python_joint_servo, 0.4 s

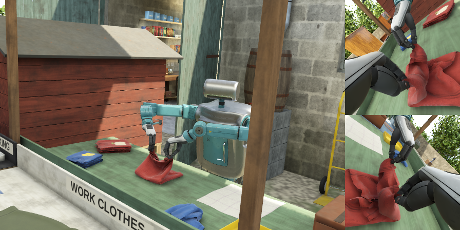R joints 108 39 -85 91 98 -47 -9, 621 -76 135, 11 18 -98, 51 84 21, 0, tips 16 43 123, 19 58 125, 4 52 123. L joints 114 40 -94 94 99 -41 -4, 618 75 135, 12 -18 -98, -54 81 -21, 0, tips 15 -44 122, 18 -57 125, 4 -50 123. Torso joints 166. Base. Camera 1831 1317 718, -68 -70 -20, -72 69 6
right.servo_j([1.877, 0.679, -1.490, 1.589, 1.717, -0.825, -0.153])
right.gripper.move(0.000)
right.move_thumb(0.016, 0.043, 0.123)
right.move_index(0.019, 0.058, 0.125)
right.move_middle(0.004, 0.052, 0.123)
left.servo_j([1.988, 0.691, -1.648, 1.635, 1.731, -0.721, -0.065])
left.gripper.move(0.000)
left.move_thumb(0.015, -0.044, 0.122)
left.move_index(0.018, -0.057, 0.125)
left.move_middle(0.004, -0.050, 0.123)
torso.move(0.166)
base.move(0.000, 0.000, 0.000)

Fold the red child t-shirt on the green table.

right.servo_j([1.830, 0.786, -1.531, 1.812, 1.551, -0.718, 0.025])
right.move_thumb(0.019, 0.064, 0.113)
right.move_index(0.020, 0.039, 0.117)
right.move_middle(0.004, 0.048, 0.121)
left.servo_j([1.969, 0.776, -1.710, 1.847, 1.511, -0.623, 0.176])
left.move_thumb(0.018, -0.065, 0.112)
left.move_index(0.019, -0.039, 0.117)
left.move_middle(0.004, -0.046, 0.121)
